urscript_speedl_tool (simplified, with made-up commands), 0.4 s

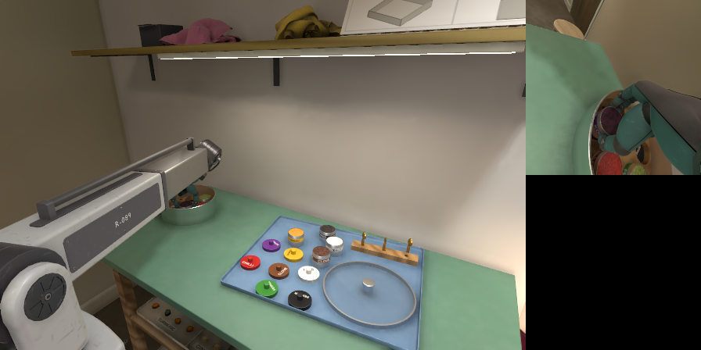R -303 520 1005, 2 100 4, -100 2 0, 45, tips 15 15 122, 24 75 123, 7 74 123, -8 28 65, -17 31 57. Base. Camera 586, -1 38 93, 100 3 0

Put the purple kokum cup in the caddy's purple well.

speedl(in_tool([0.003, -0.001, 0.039, 0.00, 0.00, 0.00]), a=5)
rq_move(173)
set_thumb([0.000, 0.000, 0.000])
set_index([0.000, 0.000, 0.000])
set_middle([0.000, 0.000, 0.000])
set_ring([0.000, 0.000, 0.000])
set_little([0.000, 0.000, 0.000])
set_base([0.000, 0.000, 0.000])
